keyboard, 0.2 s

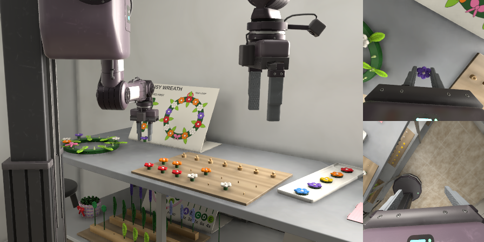R 149 104 686, 0 100 0, 9 0 -100, 110. L -151 366 1566, 0 100 0, 96 0 -28, 34. Base. Camera 434, 0 18 98, 100 -1 0

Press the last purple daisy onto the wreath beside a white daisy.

L> a43 w19 q4 x6
